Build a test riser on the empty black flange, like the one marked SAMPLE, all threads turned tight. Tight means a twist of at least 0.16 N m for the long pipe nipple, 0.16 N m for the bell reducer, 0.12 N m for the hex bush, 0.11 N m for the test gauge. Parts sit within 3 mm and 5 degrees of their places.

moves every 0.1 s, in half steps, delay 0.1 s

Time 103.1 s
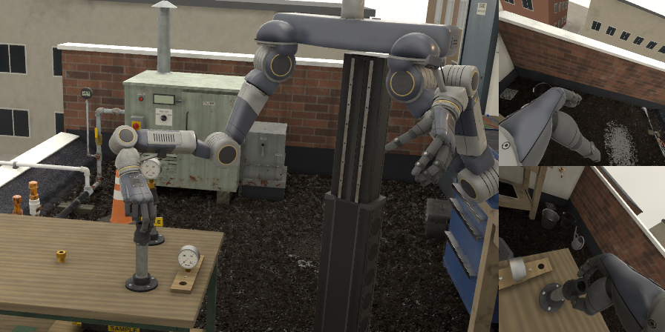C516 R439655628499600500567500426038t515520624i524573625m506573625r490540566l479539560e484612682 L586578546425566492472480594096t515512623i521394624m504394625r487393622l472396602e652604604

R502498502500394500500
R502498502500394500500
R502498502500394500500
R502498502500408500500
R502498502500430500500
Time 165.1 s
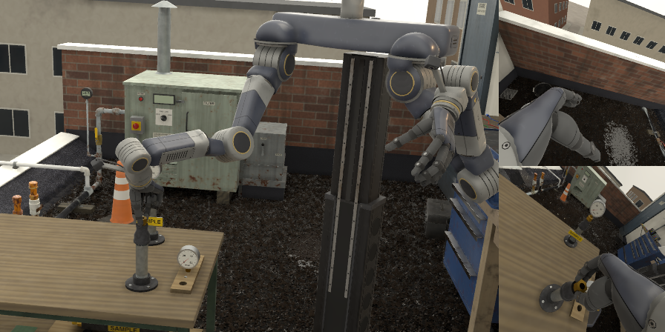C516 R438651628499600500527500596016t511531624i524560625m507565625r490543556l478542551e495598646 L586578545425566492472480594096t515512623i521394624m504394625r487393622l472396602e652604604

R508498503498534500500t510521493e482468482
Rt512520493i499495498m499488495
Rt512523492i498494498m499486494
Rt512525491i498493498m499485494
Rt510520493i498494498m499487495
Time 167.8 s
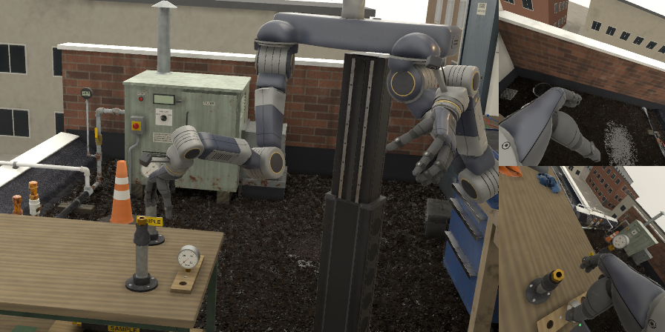C516 R452646635499600500436499577086t515496624i524597625m506597625r490540566l478539559e522621670 L587578545425566492472480594096t515512623i521394624m504394625r487393622l472396602e652603604

R533532522500464500500
R534534520500464498500
R532536520500466498500
R528540520498466500500
R526542517498464500500
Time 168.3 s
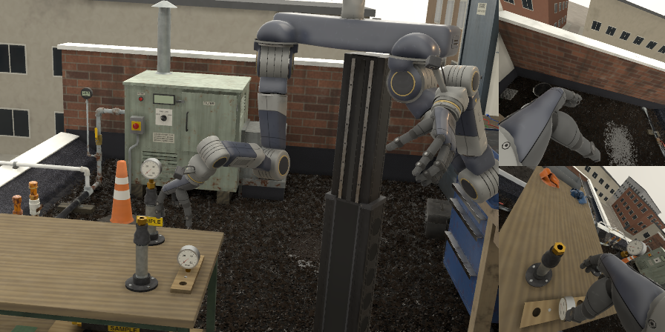C516 R461656640500600500414500551086t515496624i524597625m506597625r490540566l478539559e526625693 L587578545425566492472480594096t515512623i521394624m504394625r487393622l472396602e652603604

R526542517500464500500
R526542517500466500500
R526540517500466500500
R522532515500472500500
R517524512500478500500
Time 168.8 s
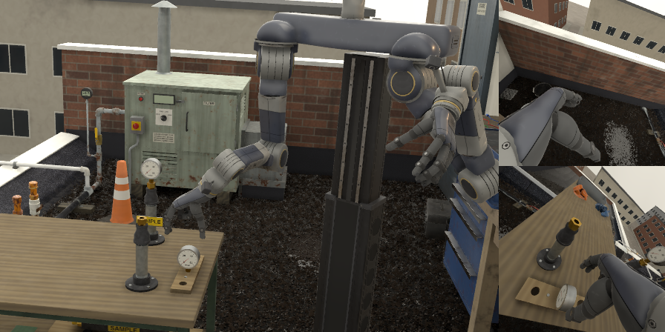C516 R468667644500600500402499520086t515496624i524597625m506597625r490540566l478539559e526623713 L587578546425566492472480594096t515512623i521394624m504394625r487393622l472396602e652603604

R509514509500488500500
R503506504
hold
R500500502498500500500
R500498502
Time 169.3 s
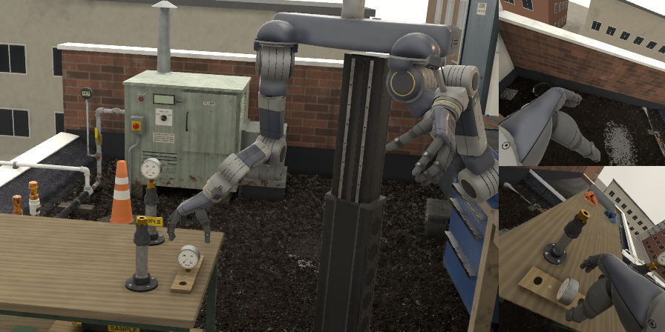C516 R470670645499600500401499512086t515496624i524597625m506597625r490540566l478539559e525623716 L586578545425566492472480594096t515512623i521394624m504394625r487393622l472396602e652603604

hold
hold
hold
R499500504
R498500504
hold
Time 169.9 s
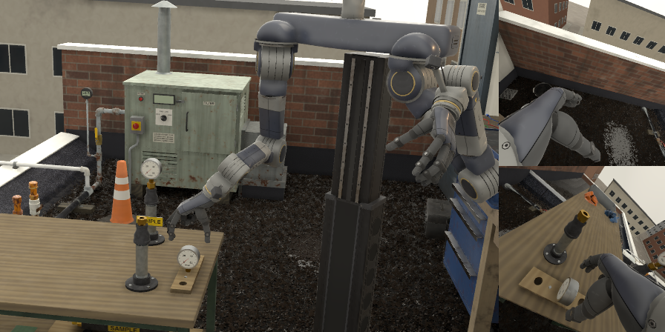C516 R469670645500600500401500512086t515496624i524597625m506597625r490540566l478539559e525623716 L587578545425566492472480594096t515512623i521394624m504394625r487393622l472396602e652603604

hold
hold
R499518504500496500500t500502500i500499500
R498536504500494500500t501511501i499495501m500495500r500500499l501500499
R498546504500494500500t500504500i500496500m500497500r500500501l501500500
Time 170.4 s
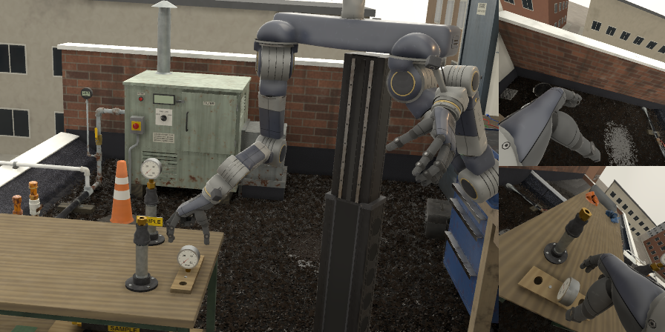C516 R469674645500600500400500510082t515499625i524596625m506596626r490540565l478539559e525622717 L587578545425566492472480594096t515512623i521394624m504394625r487393622l472396602e652603604

R499546504t500509501i499495501m500495500r500500499
R500540502t501518499i499490500m500491499r500500498l500501498
R500530502t500497500i500501500m501500500r500500501l500500501
R502518502t500492499m500503500r500500501l500500501
R502508502t499486499
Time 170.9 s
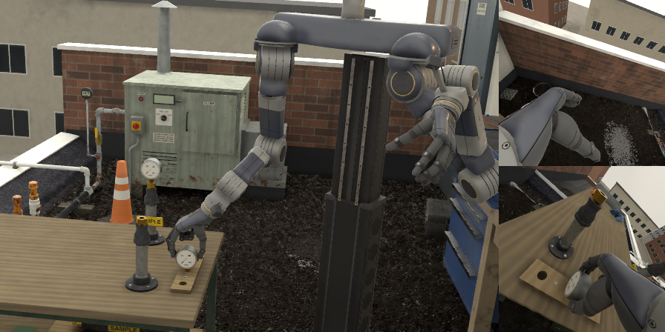C516 R469683646500600500400500508072t515505625i523592626m506591625r490540566l479539559e525622717 L587578545425566492472480594096t515512623i521394624m504394625r487393622l472396602e652603604

R500502502t500495499m500502500
hold
hold
hold
hold
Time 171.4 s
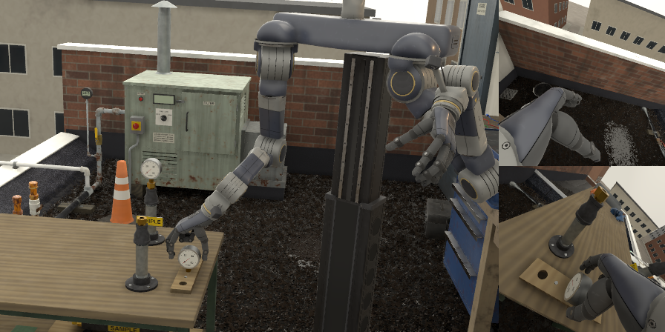C516 R469684646500600500400500508078t515500624i524593626m506593625r490540566l479539560e525622716 L587578546425566492472480594096t515512623i521394624m504394625r487393622l472396602e652603604

hold
Rt500508501i500495500m500493500
Rt500514501i500490500m500488500
Rt500513500i500490500m500488500
Ri500491500m500495500
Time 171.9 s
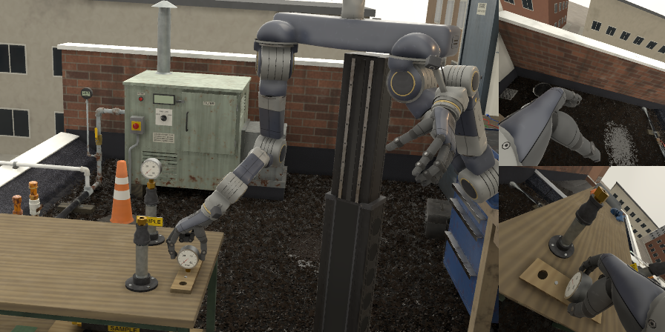C516 R469684645500600500400500508060t515510625i524585626m506584626r490540566l479539560e525622716 L587578545425566492472480594096t515512623i521394624m504394625r487393622l472396602e652603604

Rt500497500i500501500m500499500
Rt500510500i500496500m500493499r500500499l500500499
Rt502527496i499489499m500486497r500500497l500500497
Rt503542489i498480497m499480494l501500497
R500488502t503540490r500500497
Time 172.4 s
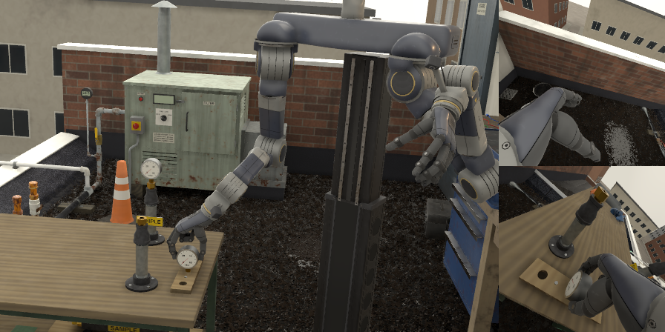C516 R469684646500600500400500508056t515512625i523583626m506583625r490540563l479539557e525622716 L587578545425566492472480594096t515512623i521394624m504394625r487393622l472396602e652603604

R500462502t502538490i499479496m499478494r500500497l501501498
R500436502t502533492i499481497m500480495l500500498
R496418499t501528494i500485498m500483496r500500497l500500498
R488408497t501523497i499489499m500487498r500500497l500500498
R481408492t500518498i500492499m500489498l500501498
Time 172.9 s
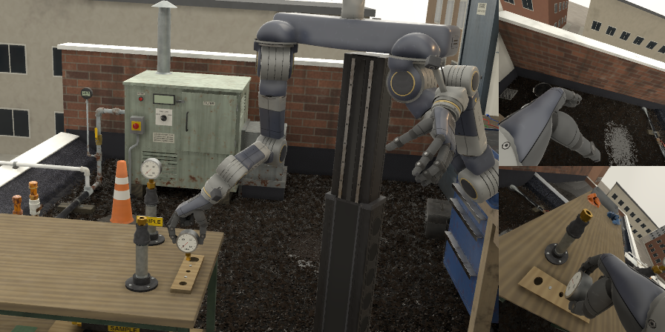C516 R468666645499600500400500508057t515511624i524582625m506582625r490540559l479540554e526623715 L587578546425566492472480594096t515512623i521394624m504394625r487393622l472396602e652603604

R475410487t500514499i499494500m500491499r500501498l500501498
R474410485t500513499m500492499l500501498
R472410484t501516499m500491499r500501499
R471412486t501521497i500491499m499489498r499501499l500501499
R468414484500498500500t502526496i500489499m499487497
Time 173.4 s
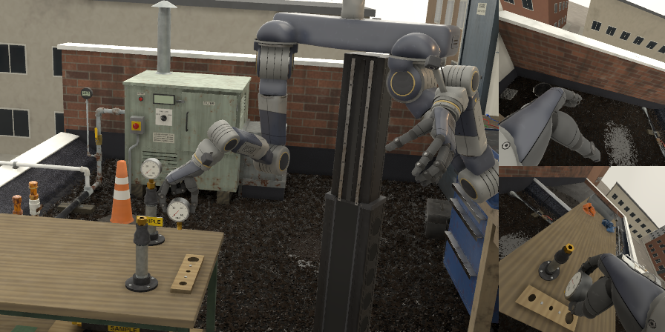C516 R460642640500600500400500508057t515510624i524582626m506582626r490541557l478541552e526625697 L586578545425566492472480594096t515512623i521394624m504394625r487393622l472396602e652603604

R457420476i499488499m499486497r499501499
R445434471m500486497r500501499
R434454463t501524497i499489499m500487497r500502499
R430472461
R441486468t501522497
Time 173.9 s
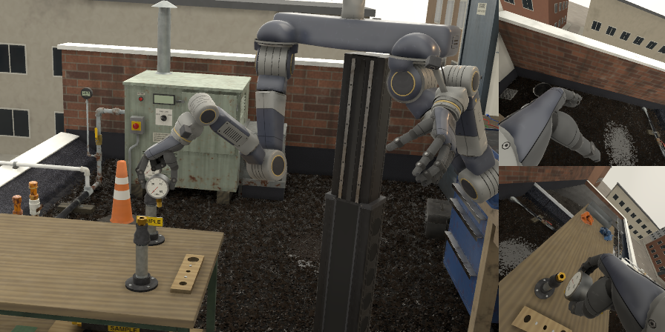C516 R445626631501600500400501507057t515510624i524582626m506582626r490543556l478542551e520621670 L587578545425566492472480594096t515512623i521394624m504394625r487393622l472396602e652603604

R460494481
R479498491e497490479
hold
Rt501521497i499490499m500488497
R500500502
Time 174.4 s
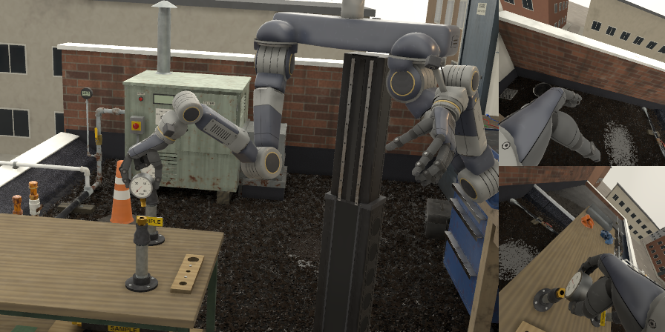C516 R439626628500600500400500507057t515510624i524582626m506582625r490543556l478542551e518618665 L587578546425566492472480594096t515512623i521394624m504394625r487393622l472396602e652603604

hold
hold
hold
hold
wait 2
R501498504500500502500
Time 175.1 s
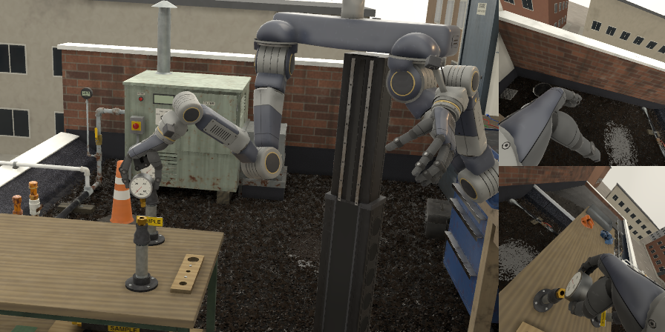C516 R439626628500600500400500507057t515510624i523582625m507582625r490543556l478542551e518618665 L587578545425566492472480594096t515512623i521394624m504394625r487393622l472396602e652603604

R501498504499500506500
R502498502499498510500
R501498504501498510500
R501498504501500508500
R502498502499500506500
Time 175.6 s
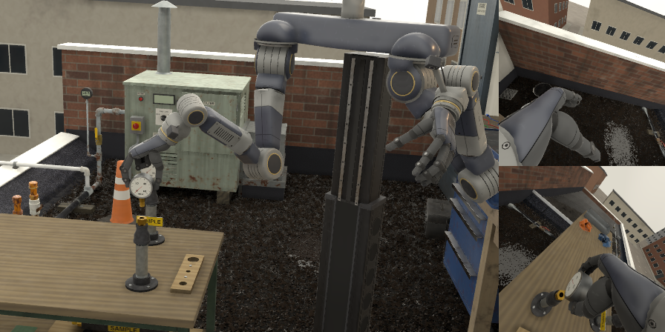C516 R439626628493600500400493507057t515510624i523582625m507582625r490543556l478542551e520620668 L587578545425566492472480594096t515512623i521394624m504394625r487393622l472396602e652603604

hold
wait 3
R499498504
hold
hold
R499506504
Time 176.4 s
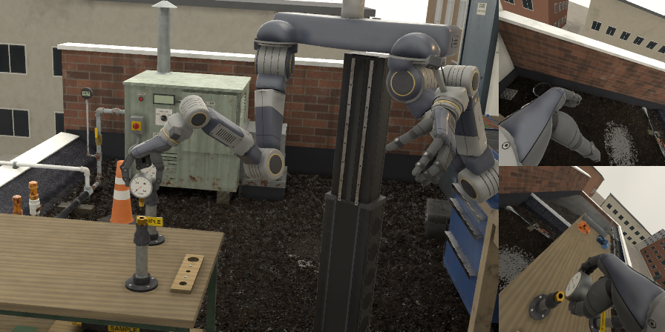C516 R439626628491600500401491507057t515510624i523582625m507582625r490543556l478542551e520620669 L587578545425566492472480594096t515512623i521394624m504394625r487393622l472396602e652603604

R499516504498500502500
R500522502
R500526502
R499524504
R501522504
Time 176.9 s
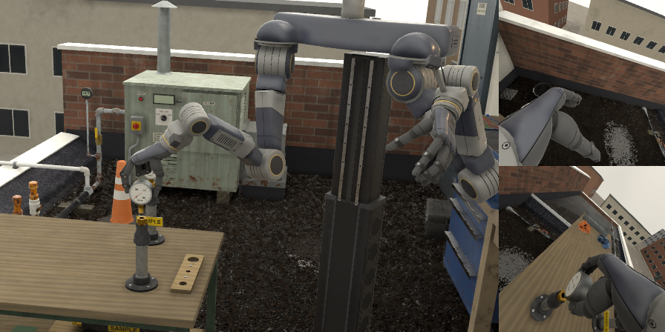C516 R439632628491600499401491507057t515510624i523582625m507582625r490543556l478542551e521621673 L587578545425566492472480594096t515512623i521394624m504394625r487393622l472396602e652603604

R502518502
R500516502
R500512502
R499508504
hold
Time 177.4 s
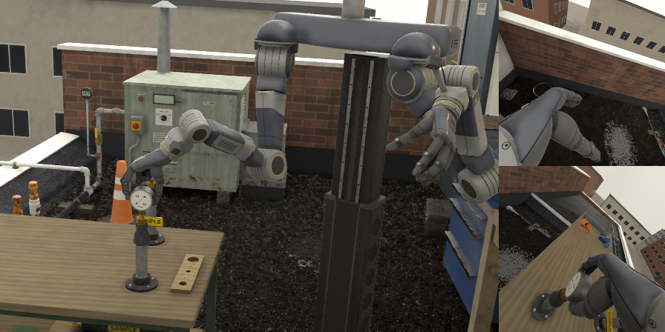C516 R439635628490600499401491507057t515510624i523582625m507582625r490543556l478542551e522622675 L587578546425566492472480594096t515512623i521394624m504394625r487393622l472396602e652603604

hold
R500500502
hold
R500500502500504502500
R500500502500520502500
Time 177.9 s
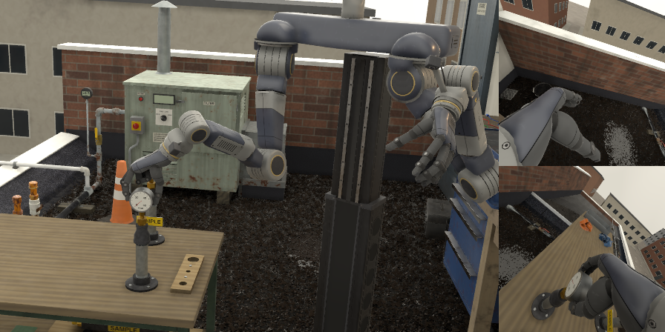C516 R439636628491600499401491508057t515510624i523582625m507582625r490543556l478542551e522622675 L587578546425566492472480594096t515512623i521394624m504394625r487393622l472396602e652603604

R500500502500538502500
R500500502500550500500
R500500502500558500500
R500498502500562502500
R500498502500562502500
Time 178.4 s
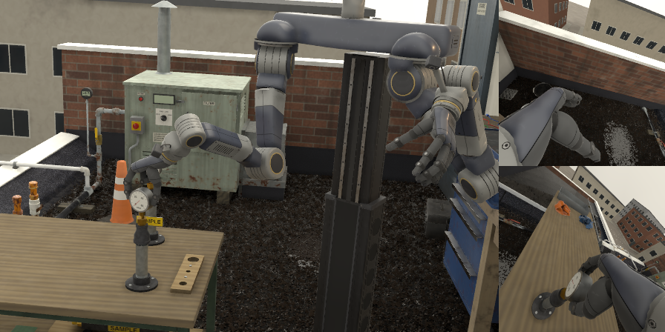C516 R439636628492600503415491553057t514510624i523582625m507582625r490543556l478542551e520617662 L587578545425566492472480594096t515512623i521394624m504394625r487393622l472396602e652603604

R498498502500558500500t502523497i500491499
R498498502502550500500
R500498502502530502500
hold
Rt503522498m499488498
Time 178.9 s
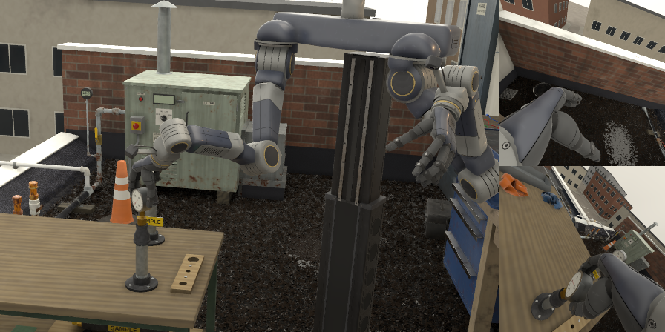C516 R439636628493600506439491579057t514510624i524582625m507582625r490543556l478542551e516611653 L587578545425566492472480594096t515512623i521394624m504394625r487393622l472396602e652603604

hold
Rt503516499i500493500m499491499
Rt501506500i500498500m500497499
Rt500499500i500501500m501501500
R499500504500498500500t499498500i500502500m501502500
Rt500497500i500503500m500503500
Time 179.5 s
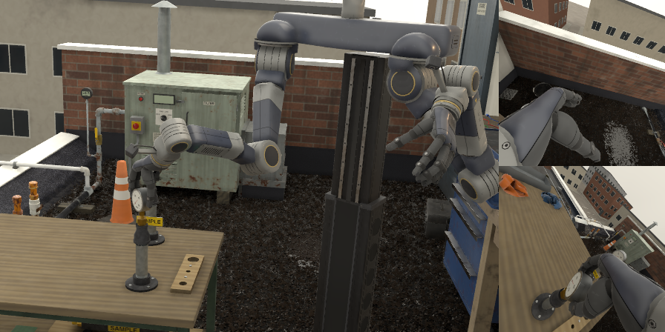C516 R439636628493600506439491579060t514508624i524583626m507583626r490543556l478542551e516611653 L587578545425566492472480594096t515512623i521394624m504394625r487393622l472396602e652603604

R499500504500494500500t500496500i500504500m500504500
R499500504500486500500t500493500i500508500m500508500r500498503l500499501
R499500504500468498500t501495500l501498505
R499500504498450498500r500498507l500499504
R501500504498426498500t501500500r500500504l500499503
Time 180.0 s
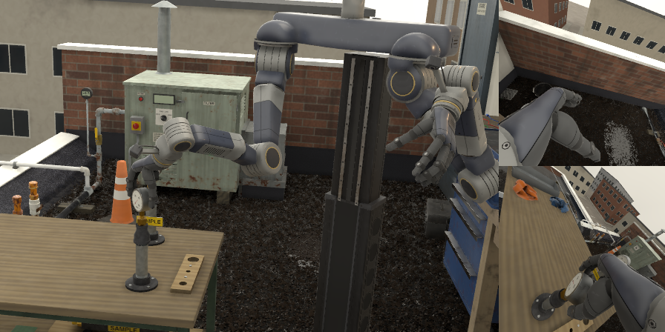C516 R439636628493600505425491566075t514502624i524591626m507592626r490541559l478540554e518615659 L587578545425566492472480594096t515512623i521394624m504394625r487393622l472396602e652603604

R501500504498406498500r500500503l500500502
R499500504498398498500r500500502
R498498504500396498500r500500502l501500502
R498498504500396498500r500500502
R498500504500398498500r500500502l500500502
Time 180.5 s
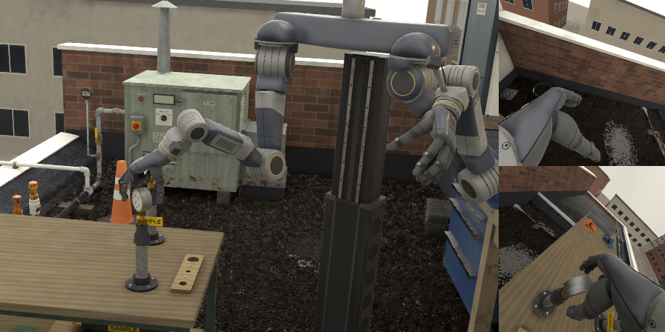C516 R439636628494600498402494482075t515502624i524592626m507592626r490541564l478540557e521623679 L587578546425566492472480594096t515512623i521394624m504394625r487393622l472396602e652603604

R498500504500398498500
R499500504502396498500r500499501l500500501
R499500504502396498500e447482457
R498498502502396498500
R498498500502396500500
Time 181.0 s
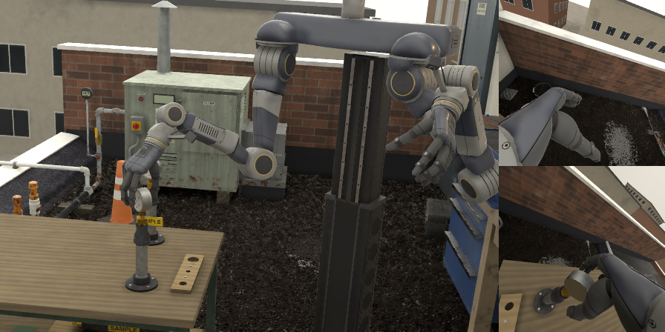C516 R439636628499600497459497409075t515502624i524592626m507592626r490540566l478540559e509620673 L587578546425566492472480594096t515512623i521394624m504394625r487393622l472396602e652603604

R498498502502396500500
R499498504502396500500
R499498504502400502500
R501498504502422502500
R502498502502446502500e452478516
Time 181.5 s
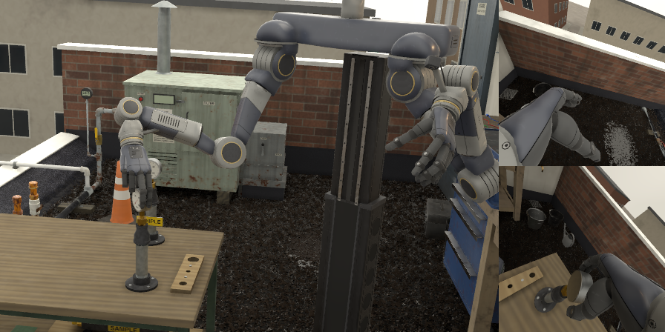C516 R439636628500600499551499414075t515502624i524592626m507592626r490540566l478540559e489610667 L586578546425566492472480594096t515512623i521394624m504394625r487393622l472396602e652603604

R502500502500468500500e464490528
hold
hold
hold
hold
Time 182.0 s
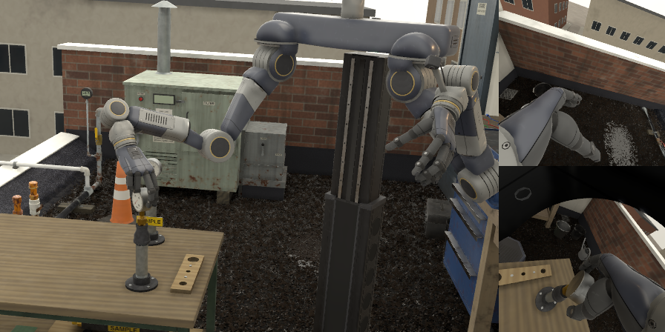C516 R439636628500600500567500426075t515502624i524592626m507592626r490540566l478540559e484609671 L586578546425566492472480594096t515512623i521394624m504394625r487393622l472396602e652603604

hold
Rt500506500i500495500m499495500
Rt500507500m499493500
R502498502500502500500t500511500i499496500m500495499r500500499
R502498502500504500500t500502500i500498500r500500501
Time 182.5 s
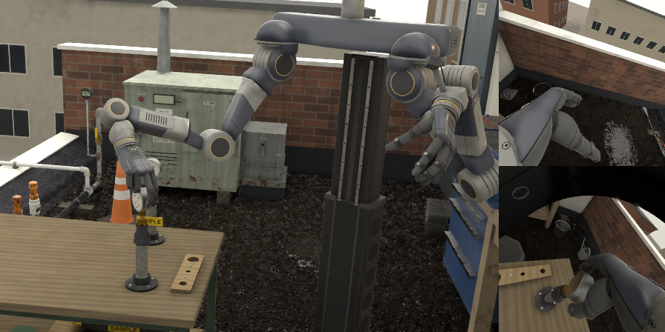C516 R439636628500600500566500425063t515509624i524588626m506586626r490540566l478540559e484609671 L586578546425566492472480594096t515512623i521394624m504394625r487393622l472396602e652603604

R500500502500516500500t500504500i500496500m500495500
R500500502500534500500t500499500r500500501
R502500502500566500500i500501500m500500501
R501500504500594500500t501515499i499494500m500494499r500500498l501500499
R501498504500606500500t502531495i499486499m500487497r500500497l501500498
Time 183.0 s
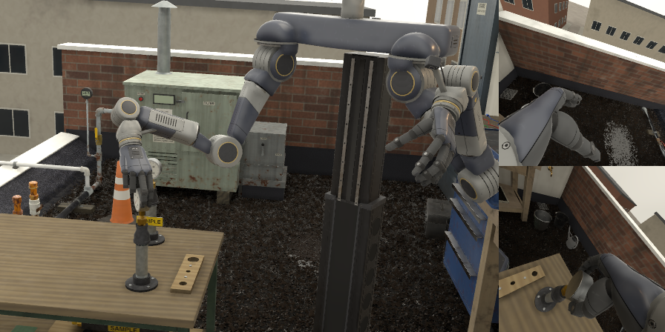C516 R439636628500600500524500403060t515511624i524585626m507585626r490540566l478540559e494615673 L586578545425566492472480594096t515512623i521394624m504394625r487393622l472396602e652603604

R502498502500608500500t503537491i499482498m499481495r500500497l501500497
R502498502500608500500t502532493i499484498m499483496r500500497
R502498500500608500500t502529494r500500497l500500498
R502498500500608502500t501523496i499488499m500486498r500500497l500500498
R502498500500608502500t501518497i499491499m500489498r500500497l500500498
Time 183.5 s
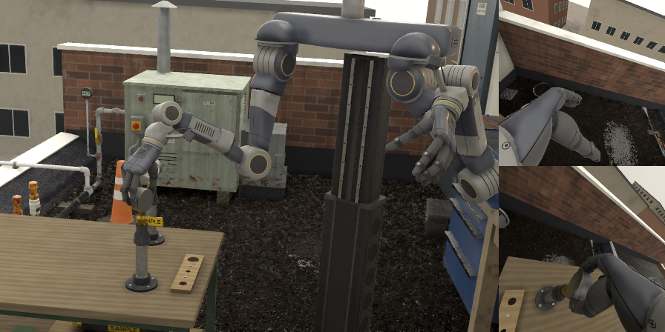C516 R439636628500600501430501429057t515512625i524584625m506584625r490540561l479540555e514623680 L587578545425566492472480594096t515512623i521394624m504394625r487393622l472396602e652603604

R500498502498608500500t500513499i499494500m500492499r500500497l500501498
R500498502498608500500t501510499i500495500m500494499l500501498
R500498502500610500500t500508499i500496500m500495499r500501498l500501498
R498498502500610500500t501510499m500493499r500501498l500501498
R498498502500610500500t501514499i499494500m499492499
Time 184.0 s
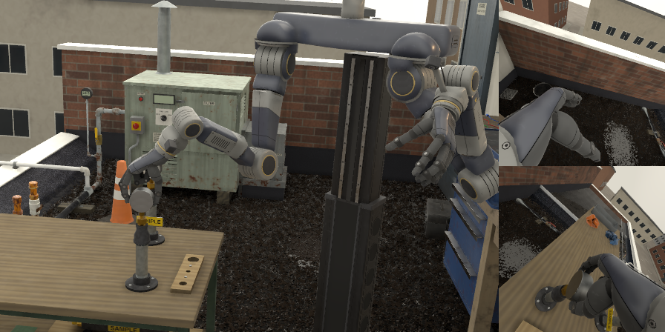C516 R439636628500600500403500523058t515511624i524584625m507584625r490540558l478541552e515621672 L586578545425566492472480594096t515512623i521394624m504394625r487393622l472396602e652603604

R499498504500606500500t501517498i499493499m499491498r500501499
R499498504502584500500t502518498
R499498504502560500500r499502499
R499496504500532500500t502517498i500494500m500492499
hold
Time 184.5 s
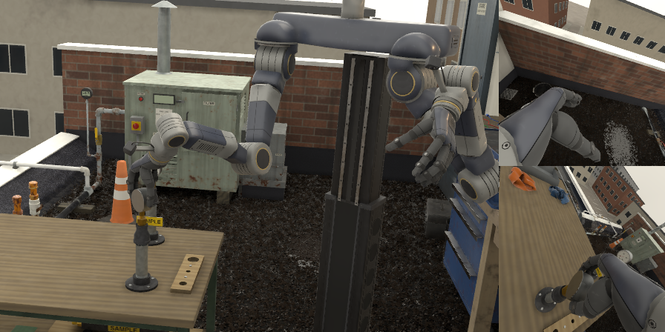C516 R439636628500600500438500579058t514511624i523584625m506584625r490542556l478542551e510613657 L586578545425566492472480594096t515512623i521394624m504394625r487393622l472396602e652603604

R499496506500502500500t502516499
hold
Rt501511499i500496500m500494499
Rt500504500i500499500m500498500
R499498504500498500500t500499500i500501500m500501500
R499498504500494500500t500498500i500502500m500503500
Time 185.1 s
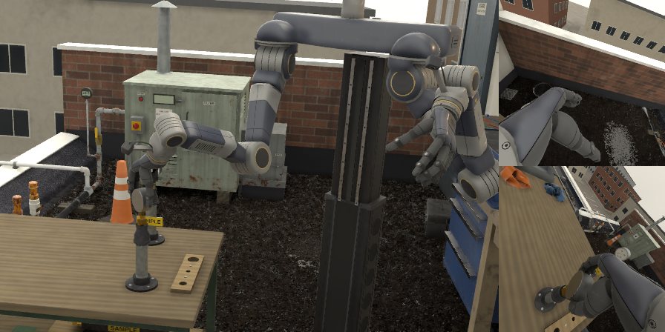C516 R439636628500600500439500579060t515509624i524584625m506584626r490542556l478542551e510613657 L587578545425566492472480594096t515512623i521394624m504394625r487393622l472396602e652603604

R500498502500490500500t500498500i500504500m500504500
R500500502500474500500t500497500i500505500m500505500
R502502502500454500500t500493500i500506500m500506500r500500503l500499501
R501500504500426500500t500494500m500504500r500499504l501498505
R499500504500404500500r500498507l500499504
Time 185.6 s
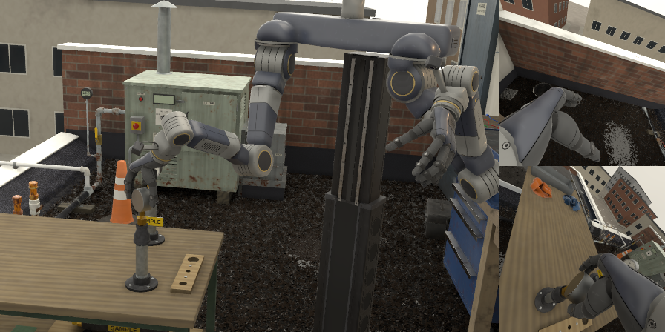C516 R439636628500600500414500552074t515503625i524591625m506592626r490542559l478540553e513618665 L586578545425566492472480594096t515512623i521394624m504394625r487393622l472396602e652603604

R499500504500396500500t500499500l500499503
R502500502500394500500r500501503l500500502
R502500502500394500500r500500502
R499500504500394500500r500500502l501500502
R498500504500394500500
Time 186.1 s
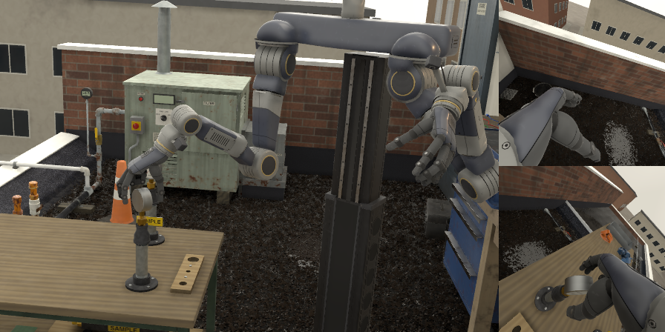C516 R439636628500600501410500456075t515501624i524592625m506592626r490541565l478540557e516623681 L587578546425566492472480594096t515512623i521394624m504394625r487393622l472396602e652603604

R498498502498394500500r500500501l500500502
R500498502498392498500
R499500504500392500500l500500501
R499500504500392500500
R500498502500392500500
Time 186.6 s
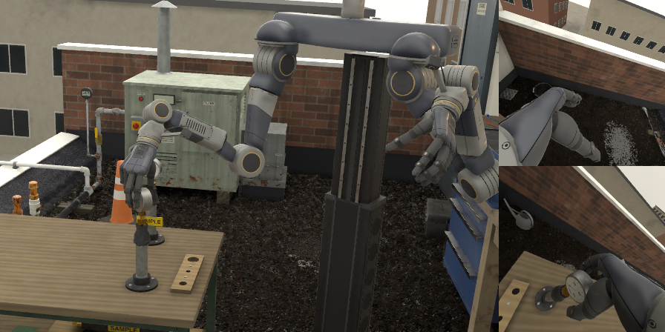C516 R439636628500600501490501401075t515501624i524592625m506592626r490541565l478540559e502619676 L586578546425566492472480594096t515512623i521394624m504394625r487393622l472396602e652603604

R500498502498394500500
R500498502500398500500e423454474
R499498504500418500500
R502498502500442500500
R502498502500470500500e473484505
